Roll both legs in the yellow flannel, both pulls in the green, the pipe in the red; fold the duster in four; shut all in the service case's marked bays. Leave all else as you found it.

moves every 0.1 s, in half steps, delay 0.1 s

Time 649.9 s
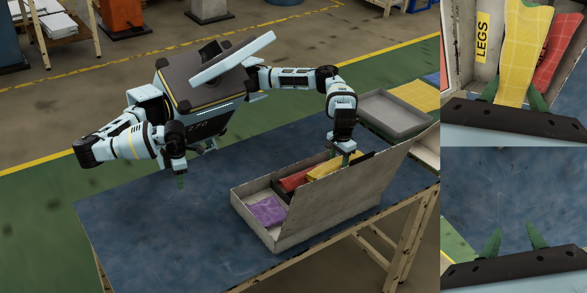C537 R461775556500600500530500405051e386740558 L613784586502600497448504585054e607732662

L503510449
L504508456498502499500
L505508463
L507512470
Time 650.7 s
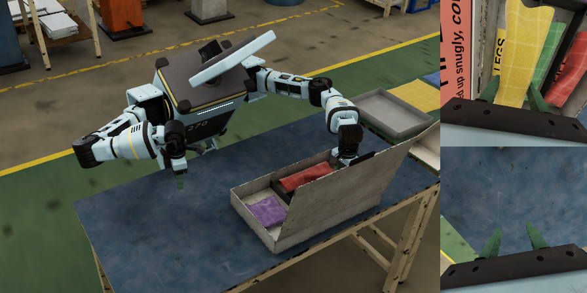C537 R461775556500600500530500405051e386740558 L615789571502600496449505586054e599737648

L506518485
L505514489
L501508494
L501504498
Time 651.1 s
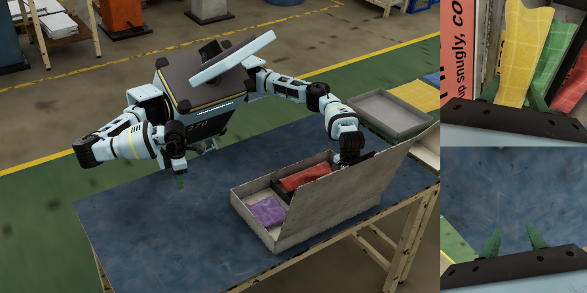C537 R461775556500600500530500405051e386740558 L617794567503600496449505586054e597740644

hold
L500498500
hold
hold
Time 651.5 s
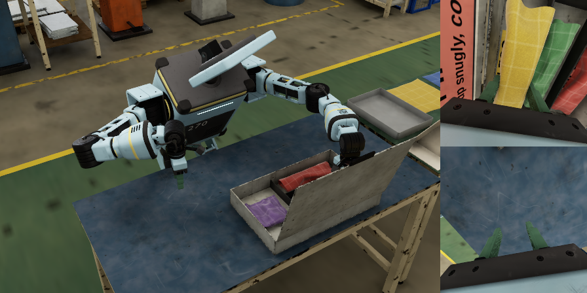C537 R461775556500600500530500405051e386740558 L617795567503600496449505586054e596740644

hold
hold
L498496499
hold
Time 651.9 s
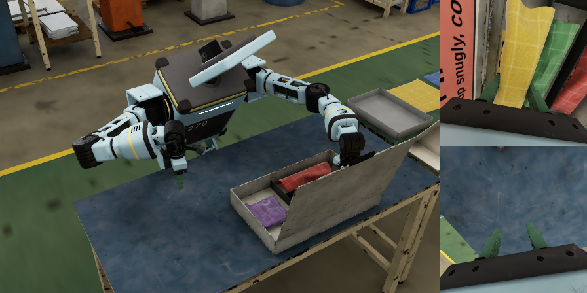C537 R461775556500600500530500405051e386740558 L617795567503600496449505586054e596740643

hold
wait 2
L499502502
L499504502
L499510502
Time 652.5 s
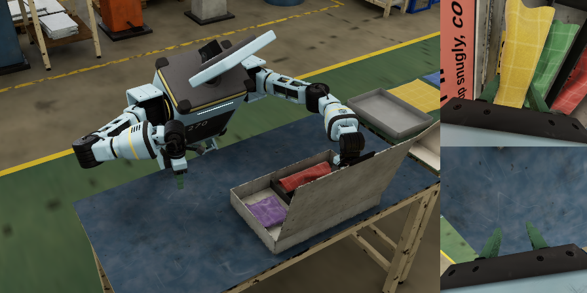C537 R461775556500600500530500405051e386740558 L617795567503600496449505586054e597740644

L499514502
L499516502
L499516502
L499516502
